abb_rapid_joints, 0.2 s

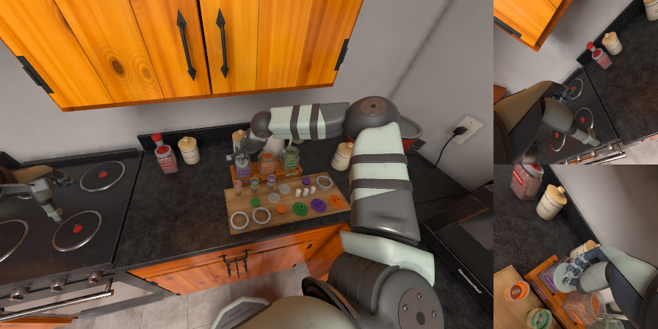R joints 121 39 52 101 52 13 -26, 576 -226 174, 0 1 -100, 100 -9 0, 10, tips 13 27 105, 20 49 105, 5 51 105, -9 36 47. L joints 170 35 31 119 48 -16 -18, 471 231 350, 0 0 -100, -100 0 0, 81, tips 13 10 103, 18 -89 104, 3 -89 105, -11 -90 102. Torso joints 826. Base. Camera 126 -34 669, 62 -29 -73, -43 -90 0
T_ROB_R: MoveAbsJ [121.5,39.3,52.5,101.0,52.4,12.7,-26.3], vmax, fine, tool0;
T_ROB_R: g_MoveTo 10.2;
T_ROB_R: Set_thumb [12.7,27.4,104.6];
T_ROB_R: Set_index [19.8,49.2,105.5];
T_ROB_R: Set_middle [4.9,51.1,105.3];
T_ROB_R: Set_ring [-8.6,36.0,46.6];
T_ROB_L: MoveAbsJ [169.8,35.0,30.5,118.9,47.6,-16.1,-18.4], vmax, fine, tool0;
T_ROB_L: g_MoveTo 80.6;
T_ROB_L: Set_thumb [12.6,10.3,103.3];
T_ROB_L: Set_index [17.7,-89.0,104.3];
T_ROB_L: Set_middle [3.4,-89.5,105.3];
T_ROB_L: Set_ring [-10.6,-90.1,102.1];
Set_torso [825.5];
Set_base [0.0,0.0,0.0];

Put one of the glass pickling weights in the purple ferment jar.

T_ROB_R: MoveAbsJ [119.6,34.5,52.6,93.2,56.3,12.2,-19.9], vmax, fine, tool0;
T_ROB_R: g_MoveTo 0.0;
T_ROB_R: Set_thumb [13.8,38.8,101.4];
T_ROB_R: Set_index [18.6,43.0,103.4];
T_ROB_R: Set_middle [4.8,45.9,103.2];
T_ROB_R: Set_ring [-8.6,36.1,46.5];
T_ROB_L: MoveAbsJ [169.9,35.1,30.5,118.9,47.6,-16.1,-18.4], vmax, fine, tool0;
Set_base [-0.1,0.0,0.0];
